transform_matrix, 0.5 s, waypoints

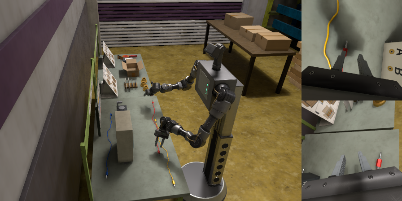R 501 -564 115, 40 -55 -73, -91 -36 -22, 36. L 505 160 73, 32 40 -86, 95 -11 30, 36. Base. Camera 826 1585 1429, -14 -83 -54, -99 16 2
right matrix: 0.138 -0.908 0.396 0.501 -0.752 -0.356 -0.554 -0.564 0.644 -0.221 -0.732 0.115; gripper: 0.036
left matrix: -0.021 0.948 0.316 0.505 0.910 -0.113 0.398 0.160 0.413 0.296 -0.861 0.073; gripper: 0.036
base: 0.000 0.000 0.000

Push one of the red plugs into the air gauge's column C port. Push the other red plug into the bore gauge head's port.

right matrix: -0.231 -0.951 0.207 0.431 -0.880 0.113 -0.462 -0.563 0.416 -0.289 -0.862 0.072
left matrix: -0.021 0.949 0.316 0.505 0.910 -0.113 0.398 0.161 0.414 0.296 -0.861 0.073
